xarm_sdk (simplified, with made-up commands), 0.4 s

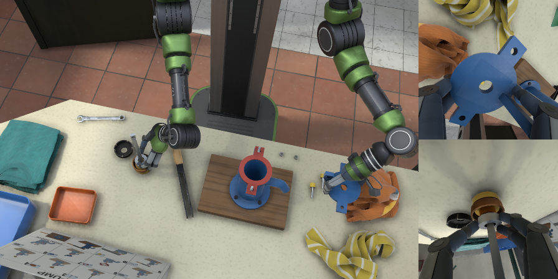R 523 -244 58, 33 -52 -78, 90 42 10, 30, tips 0 -23 144, 12 26 146, -12 21 146. L 552 370 160, 12 -17 -98, 48 -85 20, 66, tips 0 43 143, 12 -41 145, -12 -39 145. Camera 1038 64 1277, -45 -8 -89, -18 98 1
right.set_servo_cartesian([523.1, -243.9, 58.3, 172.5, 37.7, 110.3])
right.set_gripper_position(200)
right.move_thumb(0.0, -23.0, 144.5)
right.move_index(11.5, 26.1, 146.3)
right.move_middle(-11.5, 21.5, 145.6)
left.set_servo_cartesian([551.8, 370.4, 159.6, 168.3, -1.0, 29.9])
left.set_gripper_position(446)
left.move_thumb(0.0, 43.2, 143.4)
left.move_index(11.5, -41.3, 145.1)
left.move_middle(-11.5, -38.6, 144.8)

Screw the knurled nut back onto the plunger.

right.set_servo_cartesian([521.2, -245.8, 57.1, 173.3, 37.4, 109.3])
right.set_gripper_position(100)
right.move_thumb(0.0, -11.9, 141.5)
right.move_index(11.5, 9.2, 141.4)
right.move_middle(-11.5, 18.6, 145.8)
left.set_servo_cartesian([550.6, 370.0, 162.4, 168.3, -1.1, 29.9])
left.set_gripper_position(347)
left.move_thumb(0.0, 14.1, 137.3)
left.move_index(11.5, -20.6, 142.7)
left.move_middle(-11.5, -24.3, 143.6)
